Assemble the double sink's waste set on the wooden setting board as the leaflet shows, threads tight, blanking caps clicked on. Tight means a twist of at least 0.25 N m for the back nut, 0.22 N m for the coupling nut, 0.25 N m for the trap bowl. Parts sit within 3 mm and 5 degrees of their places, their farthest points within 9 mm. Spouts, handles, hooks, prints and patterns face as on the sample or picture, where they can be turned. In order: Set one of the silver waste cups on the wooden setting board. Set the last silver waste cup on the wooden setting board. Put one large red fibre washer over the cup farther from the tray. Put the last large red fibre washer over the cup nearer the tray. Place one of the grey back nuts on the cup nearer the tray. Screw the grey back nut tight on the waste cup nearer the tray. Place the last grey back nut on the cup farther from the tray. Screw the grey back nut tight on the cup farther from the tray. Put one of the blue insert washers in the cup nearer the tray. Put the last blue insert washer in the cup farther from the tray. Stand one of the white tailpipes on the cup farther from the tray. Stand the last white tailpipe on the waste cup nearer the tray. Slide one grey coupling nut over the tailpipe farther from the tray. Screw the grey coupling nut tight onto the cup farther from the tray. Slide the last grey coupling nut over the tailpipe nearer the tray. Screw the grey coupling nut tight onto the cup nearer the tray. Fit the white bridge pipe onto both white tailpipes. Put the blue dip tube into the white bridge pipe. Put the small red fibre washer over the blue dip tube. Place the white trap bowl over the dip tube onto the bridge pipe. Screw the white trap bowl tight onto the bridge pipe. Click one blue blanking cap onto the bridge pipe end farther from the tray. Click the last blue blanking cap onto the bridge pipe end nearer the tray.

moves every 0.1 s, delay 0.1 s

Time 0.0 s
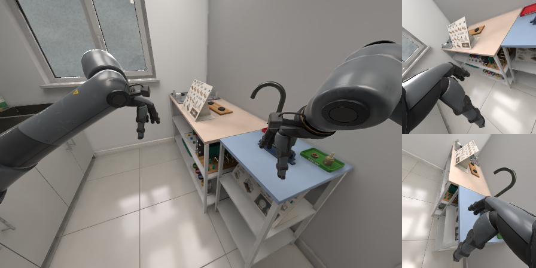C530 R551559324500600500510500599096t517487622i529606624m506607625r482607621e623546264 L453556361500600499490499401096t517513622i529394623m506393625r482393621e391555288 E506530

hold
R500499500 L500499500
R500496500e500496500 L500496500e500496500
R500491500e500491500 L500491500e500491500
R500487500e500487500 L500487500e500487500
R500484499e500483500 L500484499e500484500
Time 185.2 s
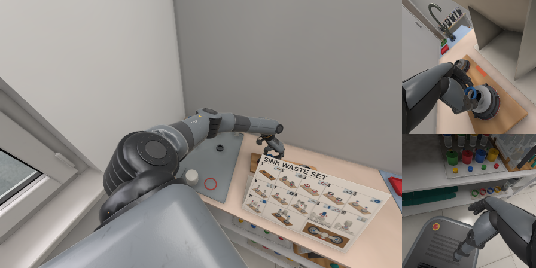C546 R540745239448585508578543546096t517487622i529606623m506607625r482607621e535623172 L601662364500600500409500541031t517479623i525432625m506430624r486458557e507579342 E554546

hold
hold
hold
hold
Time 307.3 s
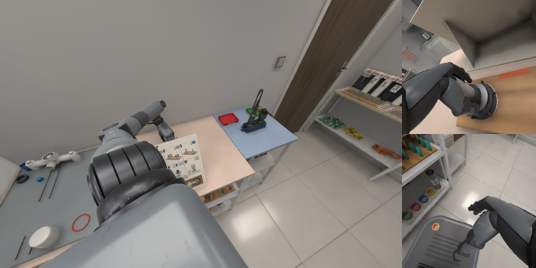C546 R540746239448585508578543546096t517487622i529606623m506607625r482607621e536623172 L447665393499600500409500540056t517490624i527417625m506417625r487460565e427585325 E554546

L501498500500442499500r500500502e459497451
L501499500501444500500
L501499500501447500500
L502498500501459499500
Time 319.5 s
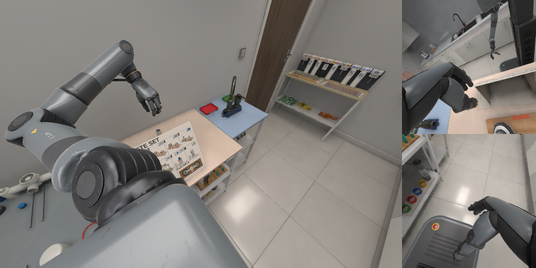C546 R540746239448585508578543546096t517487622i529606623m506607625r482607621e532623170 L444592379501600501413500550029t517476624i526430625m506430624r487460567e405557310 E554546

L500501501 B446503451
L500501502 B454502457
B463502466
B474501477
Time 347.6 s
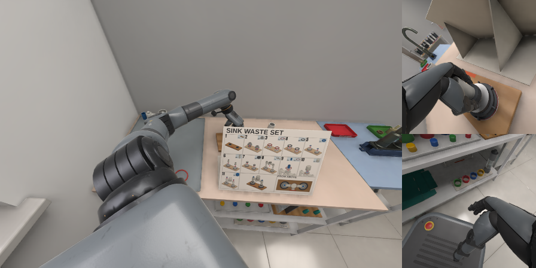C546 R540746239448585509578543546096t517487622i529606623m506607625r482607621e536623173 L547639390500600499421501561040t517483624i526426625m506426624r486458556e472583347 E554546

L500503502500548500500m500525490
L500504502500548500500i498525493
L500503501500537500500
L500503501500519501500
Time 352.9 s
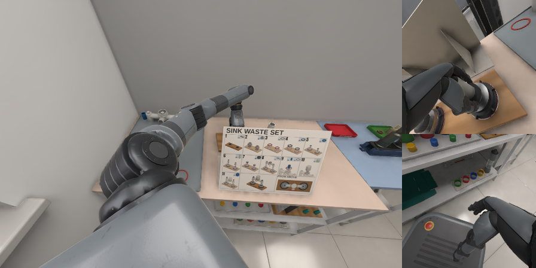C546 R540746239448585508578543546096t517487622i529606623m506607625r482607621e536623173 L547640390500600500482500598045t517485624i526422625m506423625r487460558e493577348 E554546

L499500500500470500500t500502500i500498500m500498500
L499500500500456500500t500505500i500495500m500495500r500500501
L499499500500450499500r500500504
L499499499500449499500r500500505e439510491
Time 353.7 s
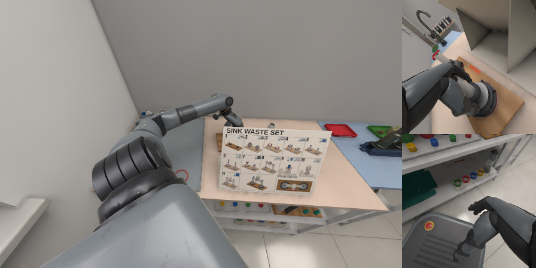C546 R540746239448585508578543546096t517487622i529606623m506607625r482607621e536623173 L547640390498600500400498505056t517490624i527417625m506417625r487460566e452584342 E554546

L502498499500470498500r500500501
L502499499501488499500
hold
L500502500500500500500
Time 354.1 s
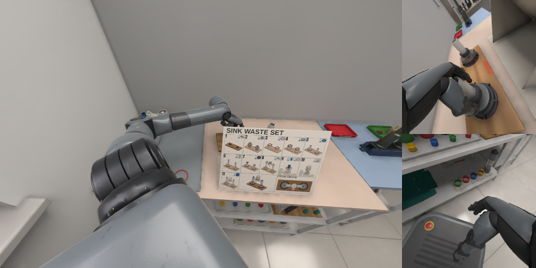C546 R540746239448585508578543546096t517487622i529606623m506607625r482607621e536623173 L547639389500600500403500477056t517490624i527417625m506417625r487460567e447585340 E554546

hold
hold
Lt500497500i500502500m500502500
L500500500500501500500t500495500i500505500m500505500
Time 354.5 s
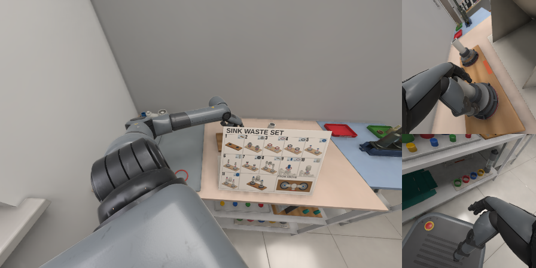C546 R540746239448585508578543546096t517487622i529606623m506607625r482607621e536623173 L547639389500600500403500478055t517489624i527417625m506418625r487460567e448585340 E554546

L500500500500502500500t500495500
L500500500500504500500t500495500i500505500m500505500
L500500500500507500500t500496500i500504500m500504500
L500501500500522501500t500495500
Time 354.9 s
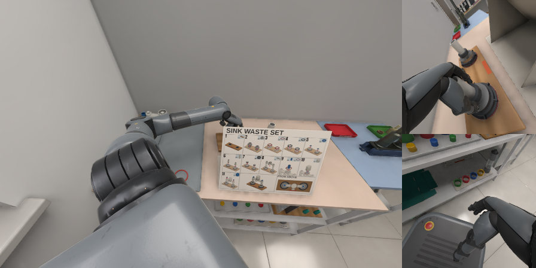C546 R540746239448585508578543546096t517487622i529606623m506607625r482607621e536623173 L547640389500600500401500484045t517484624i526423625m506423625r487460567e448585340 E554546

L500502500500540501500t501481497i499509499m500509498r500500498
L500503500500549500500t503469492i499515497m500515495r500500497
L500503500500552500500t502472492i499514497m500514495
L500502500500552501500t501479495i499511498m500510497r500500497
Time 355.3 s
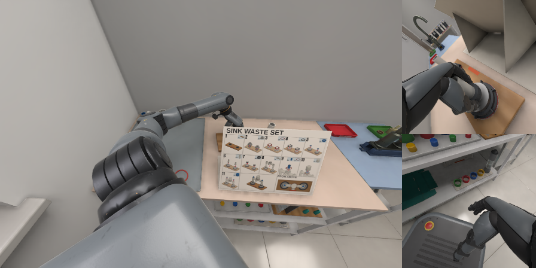C546 R540746239448585508578543546096t517487622i529606623m506607625r482607621e536623173 L547640390500600500412500547041t517481623i526424624m506424624r487460564e462583346 E554546

L500503500500553501500t501484497i499508499m500508498r500500497
L500503499500552501500t501488498i500506499m500506499
L500504499500552501500t501490499i500505500m500505499r500500497
L500503499500540501500t501492499i500503500m500503499
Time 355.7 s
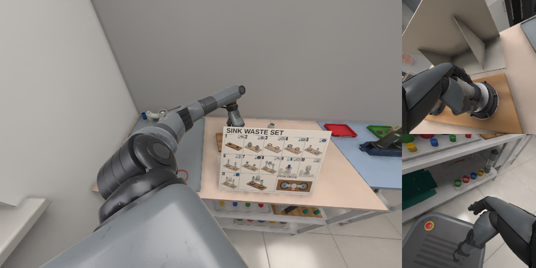C546 R540746239448585508578543546096t517487622i529606623m506607625r482607621e536623173 L547640390501600500471501596042t517483623i526424624m506424624r487460561e488578348 E554546

L500502499500520501500r500499497
Lt500491499
L499503500t499488498i500504499m500504499r500499498
Lt500486498i500505499m500505499r500499498
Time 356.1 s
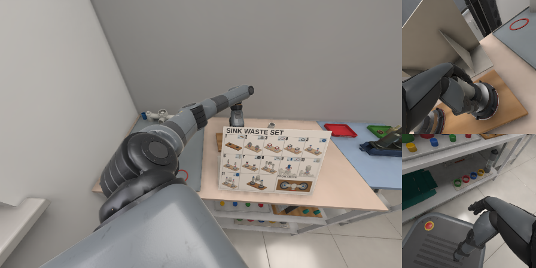C546 R540746239448585508578543546096t517487622i529606623m506607625r482607621e536623173 L547640389501600499488501599043t517483623i526424625m506424624r487459558e495576348 E554546

hold
L500500500t501493500i500503500m500503500r500499500
L499500500500498501500t500501500i500500501m500501500r500501501
L499501499501494501500i500499500m500499500
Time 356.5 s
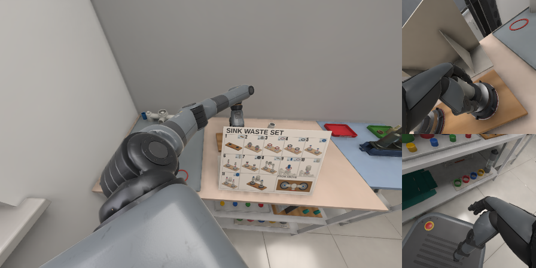C546 R540746239448585508578543546096t517487622i529606623m506607625r482607621e536623173 L547640389501600499487501599044t516484624i526423625m506424624r487458557e494576348 E554546

L499501499501489501500t500502500i500498500m500498500
L499500500500478500500t501502500i500497500m500497500
L499500501500462500500t501502500i500497500m500497500
L499500500500452500500t501504500i500496500m500496500r500500503
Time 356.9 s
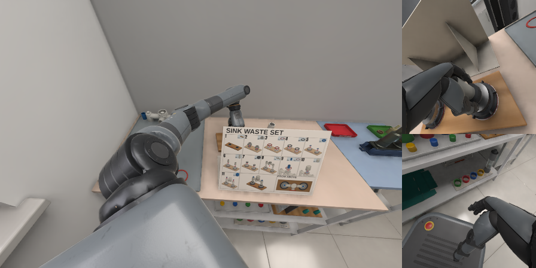C546 R539746239448585508578543546096t517487622i529606623m506607625r482607621e536623173 L547640389499600500455499589049t517487623i526421625m506421624r487459558e482580348 E554546

L499499500500449499500t500503500m500496500r500501506e438511493
L500498499500448499500i500497500
L500498499500448499500r500500505
L501499500500449499500r500500504
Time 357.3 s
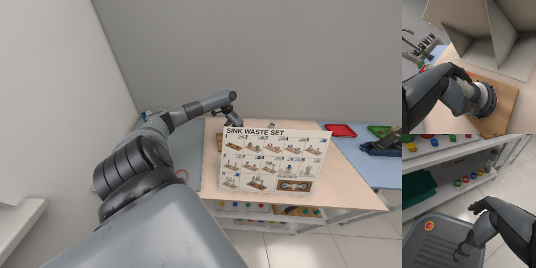C546 R540746239448585508578543546096t517487622i529606623m506607625r482607621e536623173 L547640389498600500406498534056t517489623i527417625m506417624r487460564e458583344 E554546

L501499500500449498500e463504485
L502498499500460498500e477513484
L502498499501480498500
L501500500501494499500
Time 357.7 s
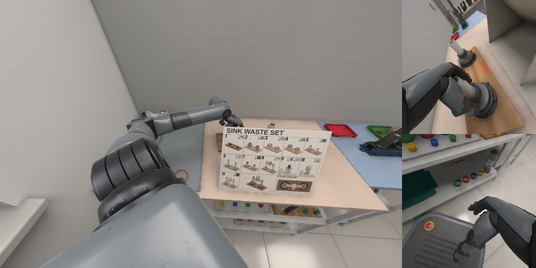C546 R540746239448585509578543546096t517487622i529606623m506607625r482607621e536623173 L547639389500600500402500479056t517490623i527417625m506417624r487460567e448587339 E554546

hold
hold
hold
Lt500497500i500502500m500502500
L501500500500501500500t500495500i500505500m500505500
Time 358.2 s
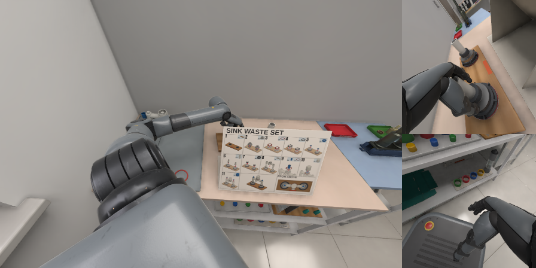C546 R540746239448585508578543546096t517487622i529606623m506607625r482607621e536623173 L547639389500600500402500478055t517489623i527417625m506417624r487460567e448587339 E554546

L501500500500502500500t500495500
L500501500500504500500t500495500i500505500m500505500
L499501501500507501500t500501500i500504500m500504500
L499501501500522501500t501492499i500504499m500503499r500500499
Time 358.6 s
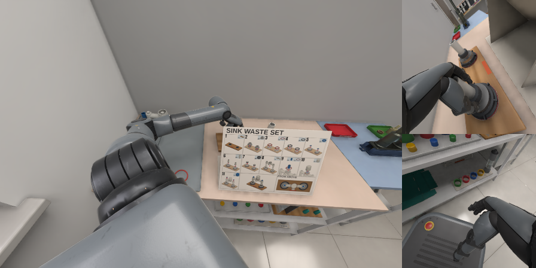C546 R540746239448585508578543546096t517487622i529606623m506607625r482607621e536623173 L547640389500600500401500484046t517485624i526423625m506423624r487460567e449586340 E554546

L499501500500540501500t502478496i499510498m500509498r500500497
L500502500500549501500t503466491i499516497m500514496
L500502500500552500500t502471492i499515497r500500497
L500502500500552500500t502473493i499516497r500500497
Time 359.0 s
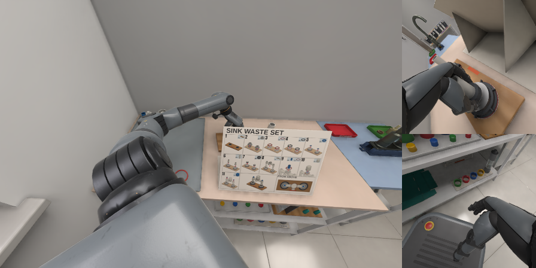C546 R540746239448585508578543546096t517487622i529606623m506607625r482607621e536623173 L547640390500600501413500548041t517481623i526423624m506424624r487460564e463584345 E554546

L500502499500552501500t502478495i499513498m500512497r500500497
L500503500500552501500t502482497i499511499m500509498r500500497
L500504500500551501500t502486498i499509499m500507499r500500497
L500503499500540501500t501491499i500506500m500505500
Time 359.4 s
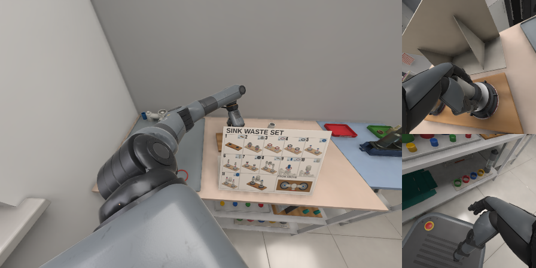C546 R540746239448585508578543546096t517487622i529606623m506607625r482607621e536623173 L547640390501600500471501596042t517482623i526424625m506424624r487460560e489578348 E554546

L499503500501520501500t501493499i500505499m500504499r500499498
L499503500m500503499
Lt500493499i500504499r500499499
Lt500489499i500505500m500504500r500499499
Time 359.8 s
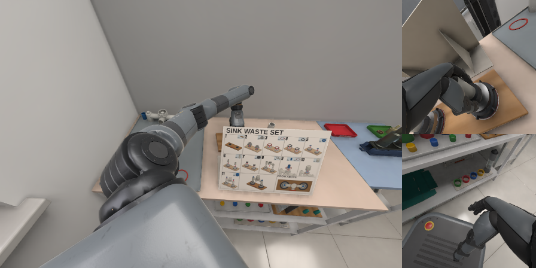C546 R540746239448585508578543546096t517487622i529606623m506607625r482607621e536623173 L548640389501600500489500599043t517484623i526424624m506425624r487459558e495576348 E554546

L500500500500499500500t500494500i500503500m500502500
L499500500500498501500t501500500i500501500m500501500r500501500
L499501500500495501500t501501500i500499500m500499500r500501501
L499500500500489501500t501502500i500498500m500498500
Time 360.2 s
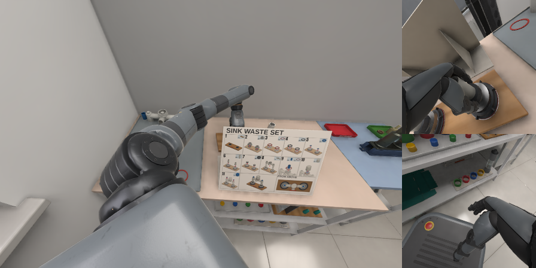C546 R540746239448585508578543546096t517487622i529606623m506607625r482607621e536623173 L547640389500600500485500599045t517485624i526424625m506424624r487459558e494577348 E554546

L499500501500477500500t501502500i500497500m500497500
L499500501501462500500t500502500i500497500m500497500
L498500500500452500500t500504500i500496500m500495500r500500503
L499498500500448499500t500503500i500496500r500501505e438512494
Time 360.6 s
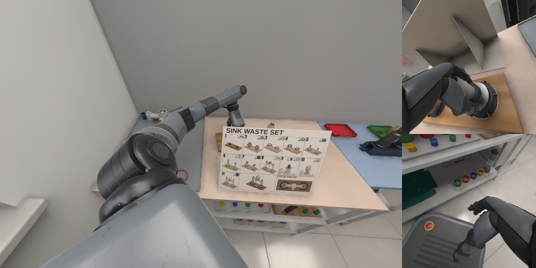C546 R540746239448585508578543546096t517487622i529606623m506607625r482607621e536623172 L547640389499600500440499580051t517488624i527420625m506420625r487459559e476582347 E554546

L500498500500448499500m500497500r500501506
L501499499500449499500r500500505
L501499500500449499500r500500504
L501499500500449499500
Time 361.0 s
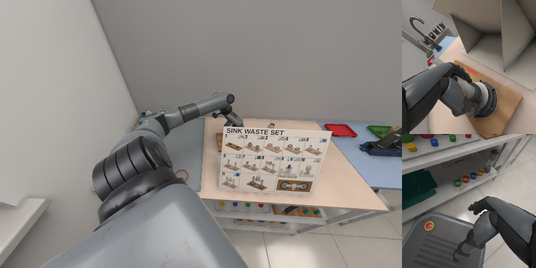C546 R540746239448585508578543546096t517487622i529606623m506607625r482607621e536623173 L547640390498600500401498515056t517490624i527417625m506418625r487460565e454584343 E554546

L501498499501460498500r500500501e475508486
L502498499501479497500
hold
hold
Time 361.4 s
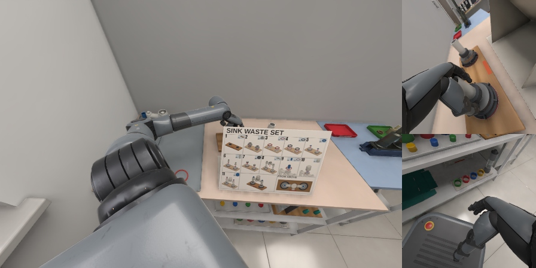C546 R540746239448585508578543546096t517487622i529606623m506607625r482607621e536623173 L547639390501600500402501479056t517490624i527417625m506417625r487460566e448587339 E554546

L500501500
hold
Lt500497500i500502500m500502500
L500500499500501501500t500495500i500505500m500505500
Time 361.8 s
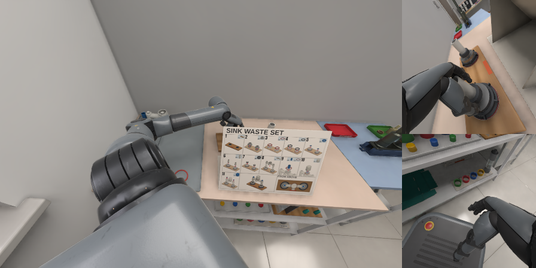C546 R540746239448585508578543546096t517487622i529606623m506607625r482607621e536623173 L547639389501600500402501479055t517489624i527418625m506418625r487460566e448587339 E554546

L501502499500502501500
L501502500500504500500t500495500i500505500m500505500
L500501500500507500500t500496500i500504500m500504500
L499501500500522501500t500497500i500501500m500501500
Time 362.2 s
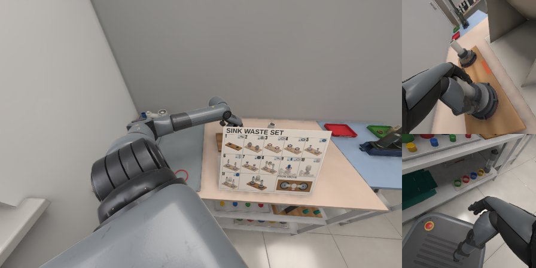C546 R540746239448585508578543546096t517487622i529606623m506607625r482607621e536623173 L547640389500600500401500485045t517485624i526423625m506423625r487460566e449586340 E554546

L500501500500540501500t500485498i500507499m500506498r500499498
L500502500500549500500t501473494i499513498m500513496r500500497
L501502500500552500500t502472493i499515497m500514496
L501502500500552500500t502474494m500514497r500500497
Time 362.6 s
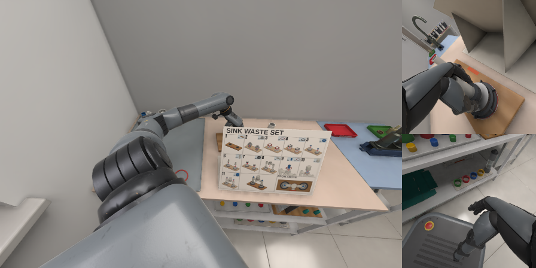C546 R540746239448585508578543546096t517487622i529606623m506607625r482607621e536623173 L547640389500600501413500549041t517482623i526424625m506424624r487460564e463584345 E554546

L501503500500552501500t501478495i499512498m500512497r500500497
L501503500500552501500t501482497i499510499m500509498
L501504500500552501500t501486497i499508499m500507498r500500497
L501503499500541501500t500490498i500506499m500506499
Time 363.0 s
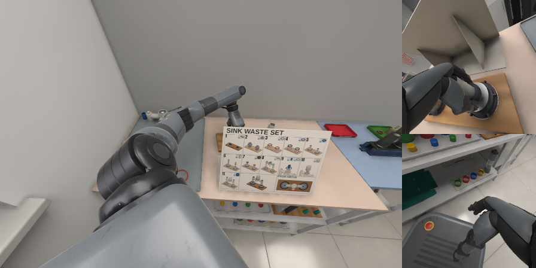C546 R540746239448585509578543546096t517487622i529606623m506607625r482607621e536623173 L548640390502600500471500596042t517483624i526424625m506425624r487460561e489578348 E554546

L501503499500520501500t500491499i500505500m500505500r500499497
hold
Lt500487498i500506499m500505499r500499498
L500503500r500499499
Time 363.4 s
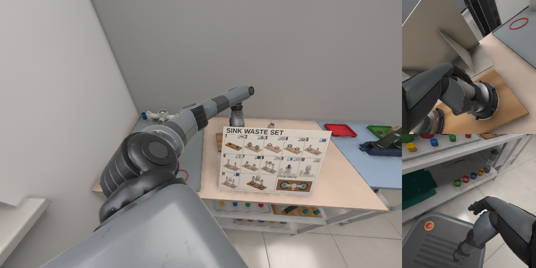C546 R540746239448585509578543546096t517487622i529606623m506607625r482607621e536623173 L548640389502600500489501599042t517484623i526425625m506425625r487459558e495576348 E554546

L500500500t500494499i500503499m500503499
L499500500500498501500t500501500i500500501m500500501r500501501
L499500500500494501500i500499500m500499500r500501501
L499500500501489501500t500502500i500498500m500498500
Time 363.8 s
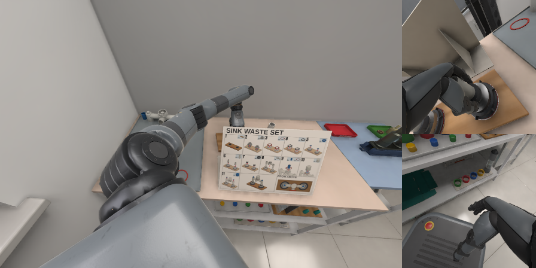C546 R540746239448585508578543546096t517487622i529606623m506607625r482607621e536623173 L547640389501600499485501599045t517485623i526424625m506424625r487459558e494577348 E554546

L499501500501478501500t501502500i500498500m500498500
L499500500500462500500t501503500i500497500m500497500
L499500500500452499500t500505500i501494500m500494500r500500503
L498499500500449499500t499503500r500501506e439512494
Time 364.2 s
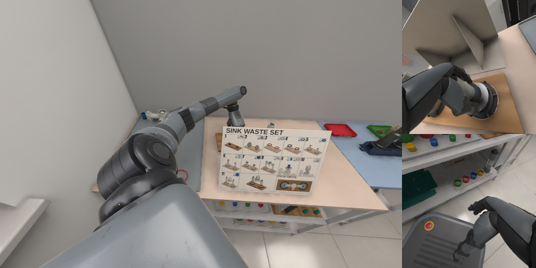C546 R540746239448585508578543546096t517487622i529606623m506607625r482607621e536623173 L547640389499600501440499580052t518489623i527420625m506420625r487459559e476582347 E554546

L499498500499448499500t499501500i500497500
L501498499499448499500r500500505
L501500500500449499500r500500503
L501500500501450499500
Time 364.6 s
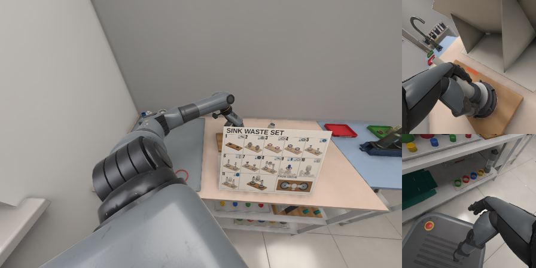C546 R540746239448585508578543546096t517487622i529606623m506607625r482607621e536623173 L547640389499600500401499515056t517490623i527417625m506417625r487460565e454584343 E554546

L501499499500460498500r500500501e476508486
L502498498500480498500r500500501
L501500500500494499500
hold
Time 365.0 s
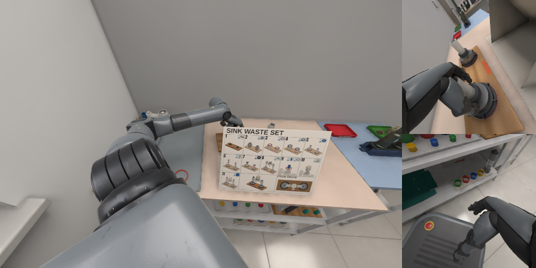C546 R540746239448585508578543546096t517487622i529606623m506607625r482607621e536623173 L547640389500600499402500479056t517490623i527417625m506417625r487460567e448587339 E554546

hold
hold
Lt500497500i500502500m500503500
L500499500501501500500t500495500i500505500m500505500
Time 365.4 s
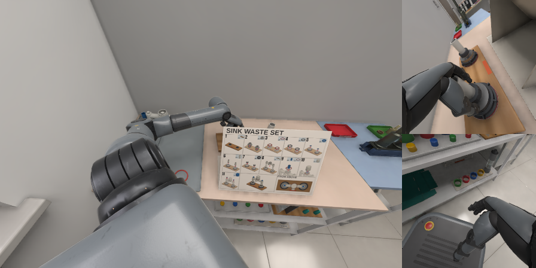C546 R540746239448585508578543546096t517487622i529606623m506607625r482607621e536623173 L547640389500600500402500479055t517489623i527417625m506417625r487460567e448587339 E554546

L501500500501502500500t500495500m500505500
L500500500500504500500t500495500i500505500m500505500
L500501500500507501500t500496500i500504500m500504500
L500501500500522501500t500495500m500503499
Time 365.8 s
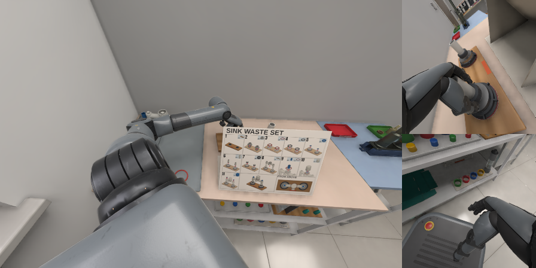C546 R540746239448585508578543546096t517487622i529606623m506607625r482607621e536623173 L547640389500600500401500485045t517484624i526423625m506423625r487460567e449586340 E554546

L499502500500540501500t501482497i499509498m500509497r500500498
L499502500500549500500t502470492i499515497m500515495r500500497
L500502500500552500500t502473493m500514496
L500503500500552501500t501478495i499512498m500511497r500500497
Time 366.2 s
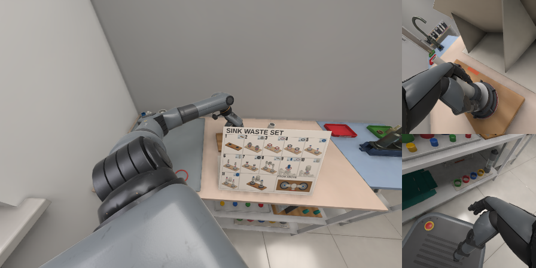C546 R540746239448585508578543546096t517487622i529606623m506607625r482607621e536623173 L547640389500600501413500549041t517481623i526424624m506424624r487460564e463584345 E554546

L501503500500552501500t501482497i499510499m500509498r500500497
L500503500500551501500t501486497i499508499m500508498
L500504499500551501500t501489498i500506499m500506499r500500497
L500503499500540501500t500492499i500504499m500504499
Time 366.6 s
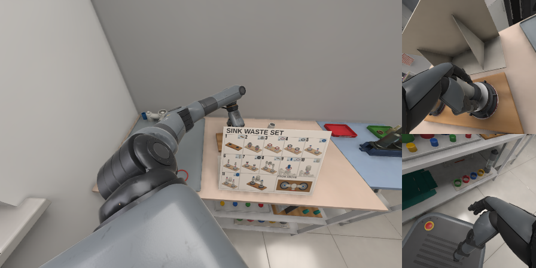C546 R540746239448585508578543546096t517487622i529606623m506607625r482607621e536623173 L547641389502600500471500596042t517482623i526424624m506424624r487460561e488578348 E554546

L500502500500521501500t500492499r500500497
Lt500488498i500505499m500505499r500499498
Lt501485498i500506500m500506499r500499498
Lt501483497i499508499m500507498
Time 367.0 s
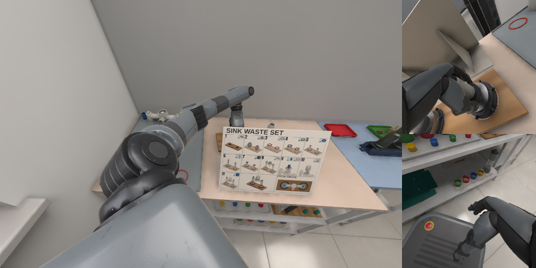C546 R540746239448585508578543546096t517487622i529606623m506607625r482607621e536623173 L548640389502600500489500599042t517483623i526424624m506424624r487459558e495576347 E554546

L500500500t501492499i500504500m500504499
L500500500500498501500t500501500i500500499m500501500r500501501
L499501500500494502500t500502500i500499500m500499500
L499500500500489501500t500502500i500498500m500498500
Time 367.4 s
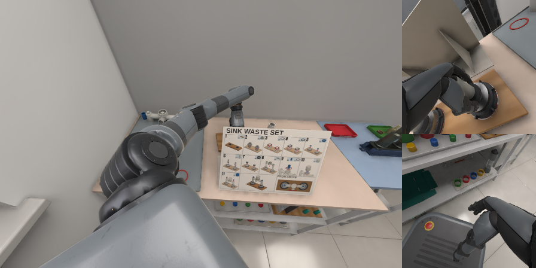C546 R540746239448585508578543546096t517487622i529606623m506607625r482607621e536623173 L547640389500600500485500599045t517484623i526423624m506423624r487460558e494577347 E554546

L499500500500477500500t500502500i500498500m500498500
L499500500500462500500t500502500i500497500m500497500
L499500500500452500500t500505500i500496500m500496500r500500503
L499499499500449499500t500504500m500496500r500500505
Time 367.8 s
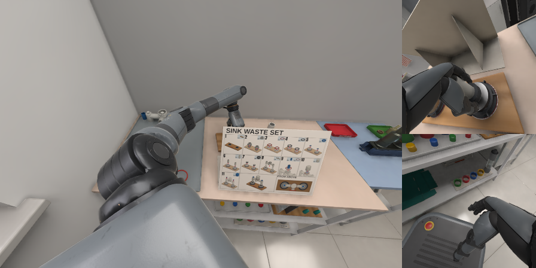C546 R540746239448585508578543546096t517487622i529606623m506607625r482607621e536623173 L547641389499600500439499580051t516487623i527420624m506420624r487460559e477582347 E554546

L499498499500449499500t500502500r500500506e440508490
L500498499500448499500r500500505
L501499499500448499500
L501500499500450499500r500500502e464505485
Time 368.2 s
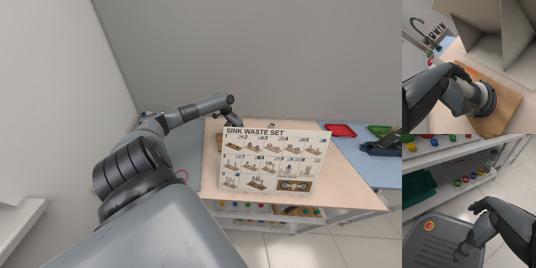C546 R540746239448585508578543546096t517487622i529606623m506607625r482607621e536623173 L547640389499600500401499516055t516489623i527418624m506417624r487460566e454584343 E554546

L502499499500460498500e478514484
L502498500500480498500
L501500500500494499500
hold
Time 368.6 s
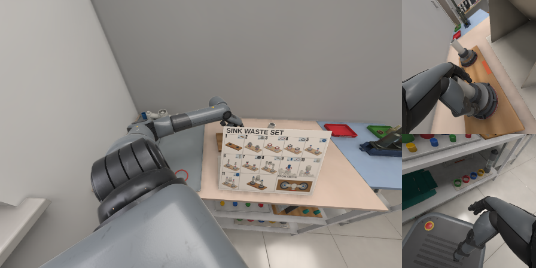C546 R540746239448585509578543546096t517487622i529606623m506607625r482607621e536623173 L547640389500600500402500479055t516489623i527418624m506417624r487460566e448588339 E554546

hold
hold
Lt500497500i500503500m500502500
L501500500500501500500t500494500i499505500m500505500
L501500500500502500500
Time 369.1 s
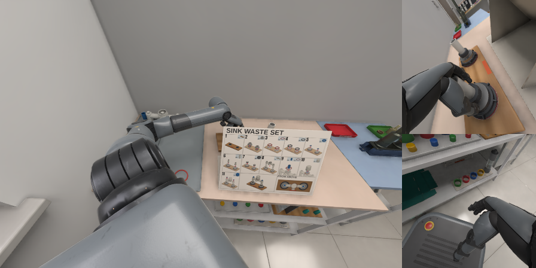C546 R540746239448585508578543546096t517487622i529606623m506607625r482607621e536623173 L547640389500600500402500480051t516487623i527420624m506419624r487460566e449588339 E554546

L500500500501504500500t500495500i500505500m500505500
L500500500501507500500t501498500i500501500m500501500
L500501500500522501500t501485498i500506499m500506499r500500498
L499502501500540501500t502471493i499513498m500512497r500500497
